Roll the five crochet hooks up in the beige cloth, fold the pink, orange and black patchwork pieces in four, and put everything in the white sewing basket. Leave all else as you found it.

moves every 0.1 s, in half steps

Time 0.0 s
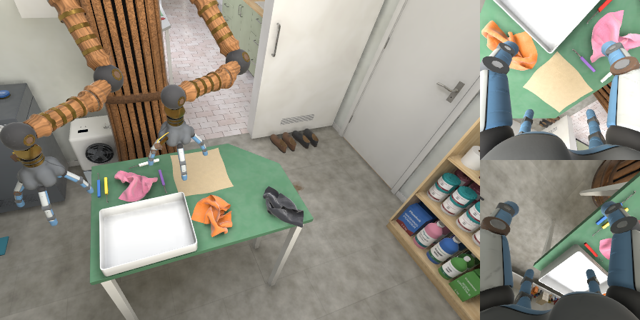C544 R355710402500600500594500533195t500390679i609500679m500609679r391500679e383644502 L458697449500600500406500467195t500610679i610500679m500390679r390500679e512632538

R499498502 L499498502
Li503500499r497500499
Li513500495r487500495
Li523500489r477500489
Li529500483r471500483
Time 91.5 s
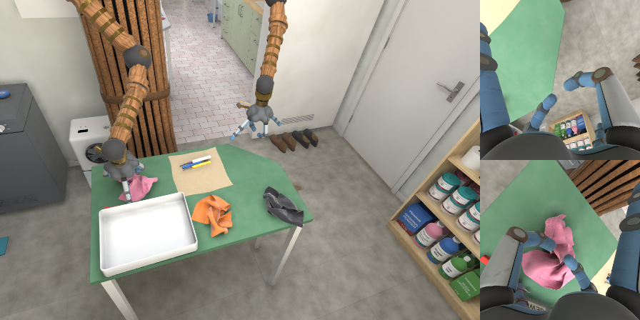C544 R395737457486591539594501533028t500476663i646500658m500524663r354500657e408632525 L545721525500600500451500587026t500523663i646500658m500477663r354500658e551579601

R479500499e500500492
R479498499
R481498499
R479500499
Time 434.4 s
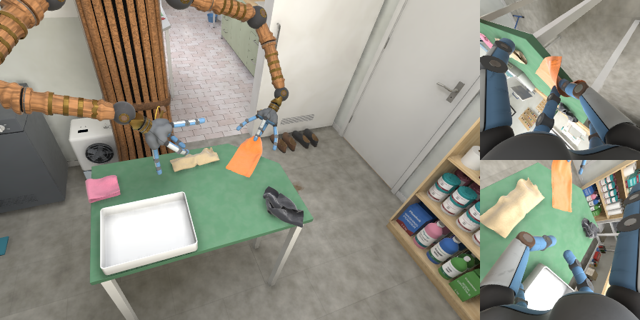C544 R461698463569570517541481411028t500476679i644500660m500524679r354500658e316612429 L548740539457567440524573564000t500510682i615500677m500492683r384500677e536613634

L488470516516498491500
L490470515516498491500
L489472513514498492500e514444498
L489472513514498492500e509446502
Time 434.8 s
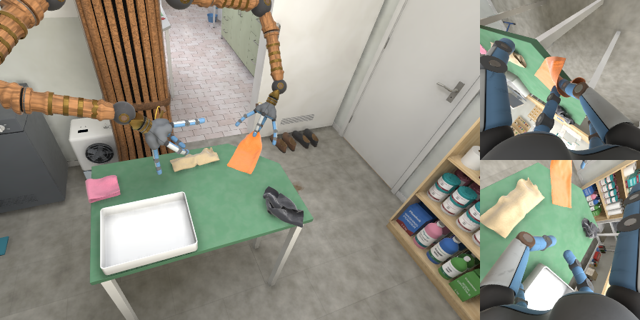C544 R461698463569570517541481411028t500476679i644500660m500524679r354500658e316612429 L546735543462576447527563573000t500510682i615500677m500492683r384500677e539599635

L487470514516498491500e516436490
L485470514518498491500
L485472512518496491500
L484472510516496491500e517436473
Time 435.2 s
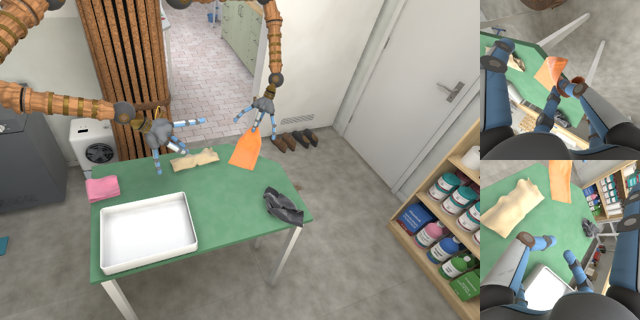C544 R461698463569570517541481411028t500476679i644500660m500524679r354500658e316612429 L544729546469585457528551581000t500510682i615500677m500492683r384500677e543583630

L484472510516496491500e509452481
L487474512514496492500e505460488
L489480507511498495500e504476491
L495488503507498496500e504488491
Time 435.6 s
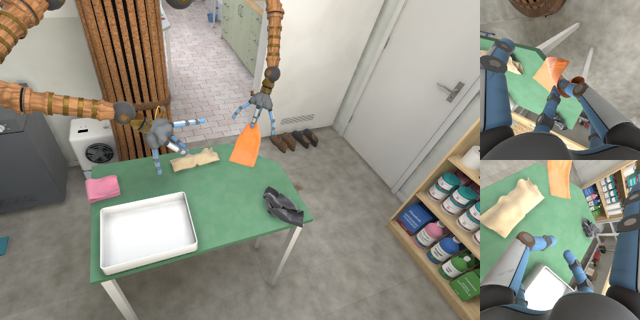C544 R461698463569570517541481411028t500476679i644500660m500524679r354500658e316612429 L542724548475591466529541587000t500510682i615500677m500492683r384500677e544573628

L496494501
hold
L496498501
hold
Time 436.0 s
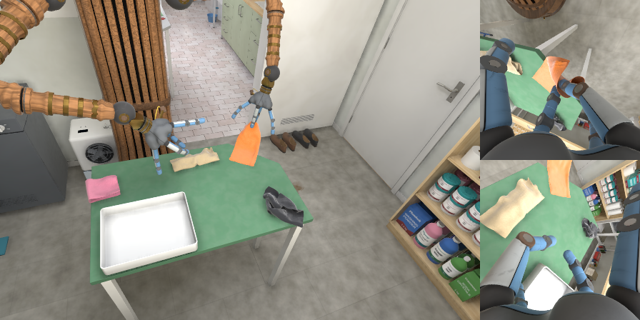C544 R461698463569570517541481411028t500476679i644500660m500524679r354500658e316612429 L542724548476591467529539587000t500510682i615500677m500492683r384500677e545572627

hold
hold
L497498503
hold
hold
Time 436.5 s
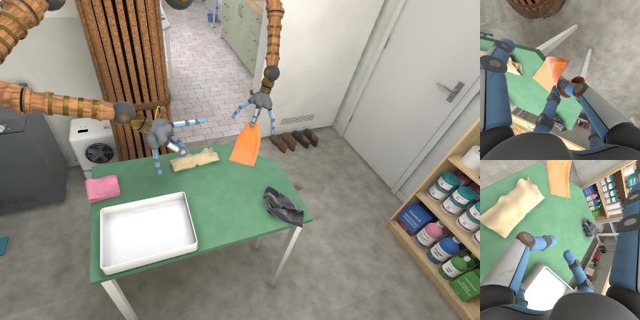C544 R461698463569570517541481411028t500476679i644500660m500524679r354500658e316612429 L542724548476591467528539587000t500510682i615500677m500492683r384500677e544572628

hold
L495496497501500498500e504498493
L494494493505498497500e508496483
L491492488509496494500e512490474
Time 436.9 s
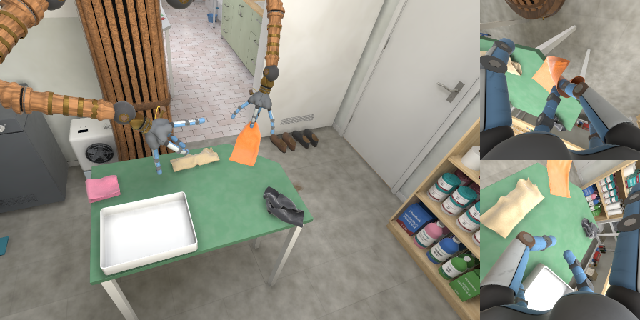C544 R461698463569570517541481411028t500476679i644500660m500524679r354500658e316612429 L541723547478592469528537589000t500510682i615500677m500492683r384500677e545571626

L488488480510496489500e514482467
L487484475509496487500e516476460
L486482473511496489500e517484454
L484484473513494488500e513494465
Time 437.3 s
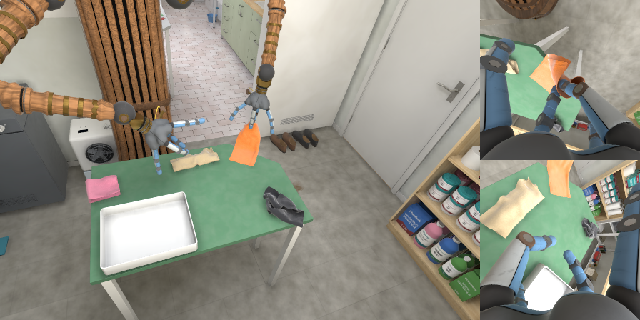C544 R461698463569570517541481411028t500476679i644500660m500524679r354500658e316612429 L539721543486596475528528592000t500510682i615500677m500492683r384500677e548567619

L485486475513494486500e510506477
L487488475513496488500
L488490472514496490500
L488496470514498492500
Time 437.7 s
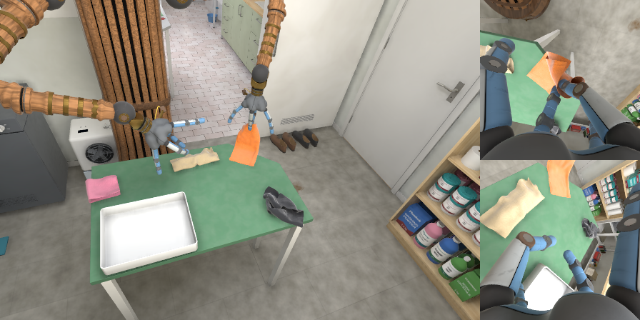C544 R461698463569570517541481411028t500476679i644500660m500524679r354500658e316612429 L537719536496599486527515595000t500510682i615500677m500492683r384500677e550569614

L488500470516500491500
L488502470517500493500
L488504470517500495500e517526441
R497498503 L488504470517500495500e513544455
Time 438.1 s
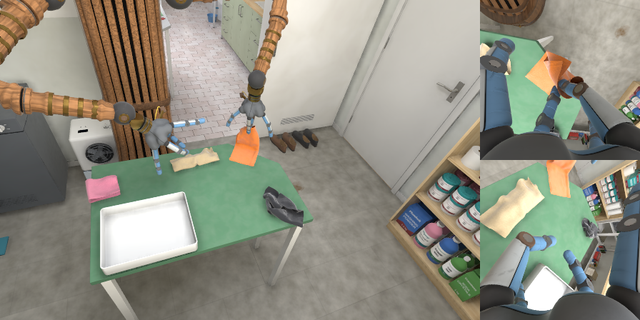C544 R461698463569570517541481411028t500476679i644500660m500524679r354500658e316612429 L536720530500600499527501596000t500510682i615500677m500491683r384500677e554573602

L488504470517500493500e511552456
L488506472517500493500e509556456
L489508474517500495500e506560461
L489512474515500496500e503562458
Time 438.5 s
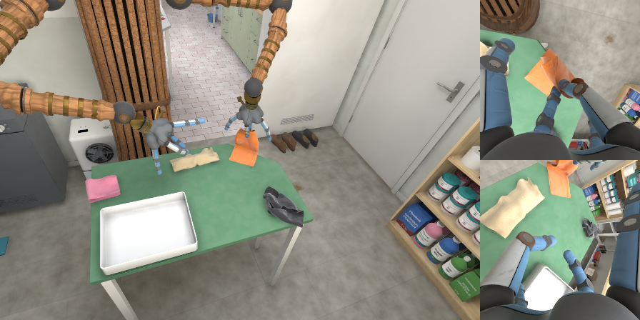C544 R461698463569570517541481411028t500476679i644500660m500524679r354500658e316612429 L534721524503599511527488596000t500510682i615500677m500491683r384500677e556584594

L491514473515500494500e504546447
L489518476515500494500e505534432
L491516475515500496500e504524429
L489518476514500496500e501522425
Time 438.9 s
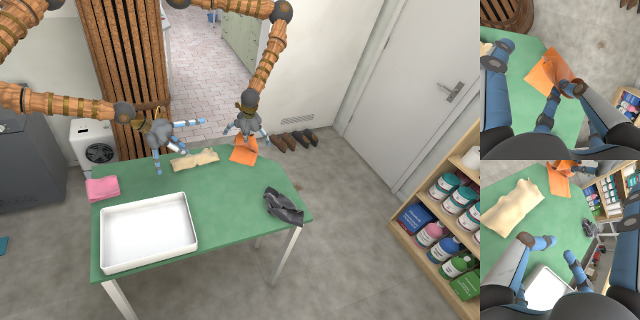C544 R461698463569570517541481411028t500476679i644500660m500524679r354500658e316612429 L533725519506598521526478594000t500510682i615500677m500491683r384500677e557592582

L489518476513500494500
L492518477513500494500
L490518478514500496500
L490518478514500496500
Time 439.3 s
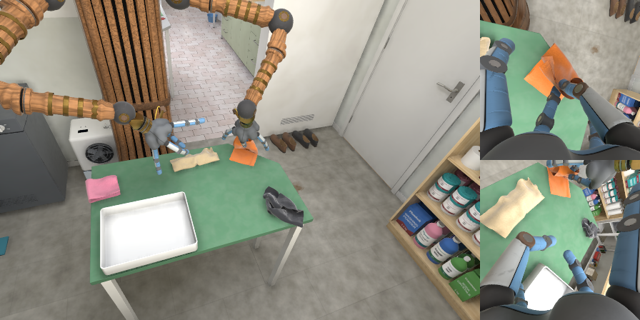C544 R461698463569570517541481411028t500476679i644500660m500524679r354500658e316612429 L531729514509595531525468591000t500510682i615500677m500491683r384500677e556597567

L492518477515500494500
L492522479515500494500e483546445
L493524481515500496500e480558458
L491524484515500496500e478556456
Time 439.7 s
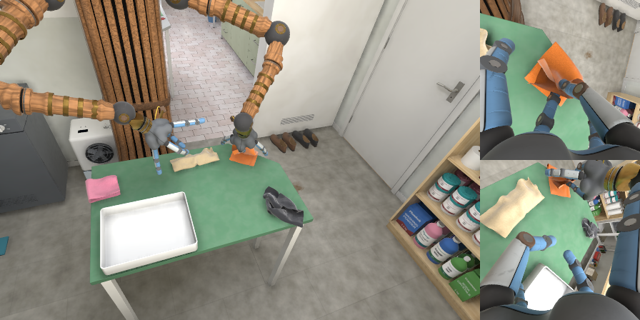C544 R461698463569570517541481411028t500476679i644500660m500524679r354500658e316612429 L530735509512589543524455586000t500510682i615500677m500491683r384500677e553606556

L491524484513500494500e477540446
L491522484513500494500
L494520487513500494500
L493516489510502497500
